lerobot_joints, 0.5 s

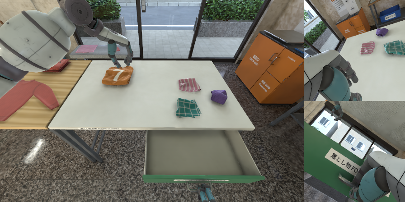R joints -8 58 -53 126 -98 -73 118, 272 -223 684, 75 0 -67, 67 0 75, 0, tips 21 49 153, 25 70 154, 6 70 155. L joints 97 46 -53 101 84 -77 -7, 760 149 1061, 0 0 -100, -57 82 0, 27, tips 21 -34 153, 30 -82 154, 5 -82 154. Torso joints 423. Base. Head 0 48. Camera 222 0 1373, 67 0 -74, 0 -100 0
{"right_j1.pos": -8.3, "right_j2.pos": 57.6, "right_j3.pos": -52.9, "right_j4.pos": 126.1, "right_j5.pos": -98.3, "right_j6.pos": -73.2, "right_j7.pos": 118.1, "right_grip.pos": 0, "right_thumb_x.pos": 20.6, "right_thumb_y.pos": 48.9, "right_thumb_z.pos": 152.6, "right_index_x.pos": 25.0, "right_index_y.pos": 69.7, "right_index_z.pos": 153.9, "right_middle_x.pos": 5.7, "right_middle_y.pos": 69.6, "right_middle_z.pos": 154.7, "left_j1.pos": 97.2, "left_j2.pos": 46.0, "left_j3.pos": -53.0, "left_j4.pos": 101.1, "left_j5.pos": 83.5, "left_j6.pos": -76.6, "left_j7.pos": -7.1, "left_grip.pos": 23, "left_thumb_x.pos": 21.4, "left_thumb_y.pos": -34.0, "left_thumb_z.pos": 153.2, "left_index_x.pos": 29.6, "left_index_y.pos": -81.7, "left_index_z.pos": 154.3, "left_middle_x.pos": 5.4, "left_middle_y.pos": -81.7, "left_middle_z.pos": 154.1, "t1.pos": 422.9, "forward.pos": 0.0, "left.pos": 0.0, "turn_left.pos": 0.0, "pan.pos": 0.1, "tilt.pos": 48.0}

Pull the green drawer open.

{"right_j1.pos": -10.7, "right_j2.pos": 58.0, "right_j3.pos": -54.6, "right_j4.pos": 125.9, "right_j5.pos": -101.4, "right_j6.pos": -76.0, "right_j7.pos": 119.1, "right_grip.pos": 0, "right_thumb_x.pos": 25.6, "right_thumb_y.pos": 78.9, "right_thumb_z.pos": 138.6, "right_index_x.pos": 29.0, "right_index_y.pos": 48.7, "right_index_z.pos": 144.9, "right_middle_x.pos": 6.7, "right_middle_y.pos": 57.6, "right_middle_z.pos": 148.7, "left_j1.pos": 97.2, "left_j2.pos": 46.2, "left_j3.pos": -52.9, "left_j4.pos": 101.3, "left_j5.pos": 83.5, "left_j6.pos": -76.6, "left_j7.pos": -7.0, "left_grip.pos": 23, "left_thumb_x.pos": 21.4, "left_thumb_y.pos": -33.8, "left_thumb_z.pos": 153.1, "left_index_x.pos": 29.6, "left_index_y.pos": -81.9, "left_index_z.pos": 154.4, "left_middle_x.pos": 5.4, "left_middle_y.pos": -81.7, "left_middle_z.pos": 154.0, "t1.pos": 422.9, "forward.pos": 0.0, "left.pos": 0.0, "turn_left.pos": 0.0, "pan.pos": 0.2, "tilt.pos": 48.0}
